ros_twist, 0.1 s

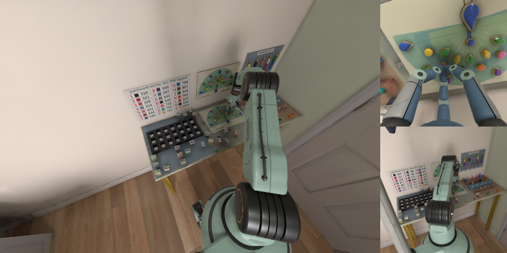R 528 -372 836, 0 0 -100, 69 72 0, 0, tips 0 -6 147, 6 4 147, -7 4 147. Base. Camera 38 179 1532, 54 -25 -81, -42 -91 0

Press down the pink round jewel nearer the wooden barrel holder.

twist: {linear: {x: -0.002, y: -0.095, z: 0.022}, angular: {x: 0.00, y: 0.00, z: 0.00}}
gripper: {position: 0.000}
thumb: {thumb_x: 0.000, thumb_y: 0.000, thumb_z: 0.000}
index: {index_x: -0.015, index_y: -0.007, index_z: -0.011}
middle: {middle_x: 0.000, middle_y: 0.000, middle_z: 0.000}
cmd_vel: {linear: {x: 0.000, y: 0.000}, angular: {z: 0.00}}
